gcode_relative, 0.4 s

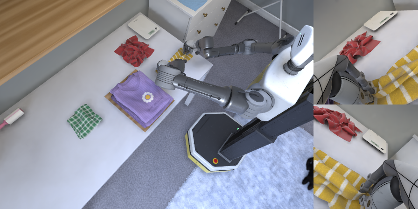R 654 -138 35, 2 1 -100, 100 -3 2, 0, tips 18 47 131, 27 59 136, 5 57 135, -11 54 131. L 677 115 39, 2 0 -100, -100 3 -2, 0, tips 17 -43 135, 26 -54 136, 6 -53 136, -12 -53 132. Base. Camera 258 818 1250, 21 -36 -91, -75 -66 9

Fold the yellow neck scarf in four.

T1 G91 G1 X0.0 Y0.0 Z0.0 A0.0 B0.0 C0.0 S42.9
T1 M100 (thumb) -5.9 -43.9 10.7
T1 M100 (index) 2.0 34.4 5.5
T1 M100 (middle) 0.5 25.1 2.4
T1 M100 (ring) 0.0 19.2 -0.9
T2 G91 G1 X0.0 Y0.0 Z0.0 A0.0 B0.0 C0.0 S42.8
T2 M100 (thumb) -6.4 50.4 12.3
T2 M100 (index) 2.7 -38.3 4.7
T2 M100 (middle) 0.0 -31.1 3.5
T2 M100 (ring) 0.0 -19.8 -0.8
